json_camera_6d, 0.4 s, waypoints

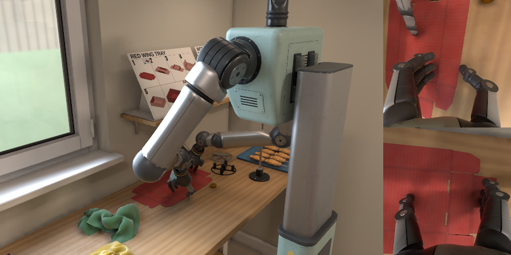R -35 225 1681, -39 73 56, 50 -34 80, 126, tips 0 -78 144, 23 75 146, 0 75 146, -23 75 146. L -41 276 1491, 2 65 76, 79 46 -41, 49, tips 0 34 144, 23 -33 146, 0 -33 146, -23 -33 146. Base. Camera 757, 0 -95 -31
{"right": {"position": [-0.035, 0.225, 1.681], "rotation": [-0.772, -0.591, 0.233, 0.499, -0.338, 0.798], "gripper": 0.126, "thumb": [0.000, -0.078, 0.144], "index": [0.023, 0.075, 0.146], "middle": [0.000, 0.075, 0.146], "ring": [-0.023, 0.075, 0.146]}, "left": {"position": [-0.041, 0.276, 1.491], "rotation": [0.617, -0.606, 0.502, 0.787, 0.458, -0.414], "gripper": 0.049, "thumb": [0.000, 0.034, 0.144], "index": [0.023, -0.033, 0.146], "middle": [0.000, -0.033, 0.146], "ring": [-0.023, -0.033, 0.146]}, "base": [0.000, 0.000, 0.000]}

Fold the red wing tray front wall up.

{"right": {"position": [-0.035, 0.234, 1.681], "rotation": [-0.784, -0.582, 0.215, 0.482, -0.353, 0.802], "gripper": 0.126, "thumb": [0.000, -0.076, 0.145], "index": [0.023, 0.073, 0.147], "middle": [0.000, 0.074, 0.146], "ring": [-0.023, 0.074, 0.147]}, "left": {"position": [-0.041, 0.276, 1.491], "rotation": [0.618, -0.608, 0.498, 0.785, 0.451, -0.424], "gripper": 0.049, "thumb": [0.000, 0.033, 0.145], "index": [0.023, -0.032, 0.147], "middle": [0.000, -0.033, 0.146], "ring": [-0.023, -0.033, 0.146]}, "base": [0.000, 0.001, 0.000]}
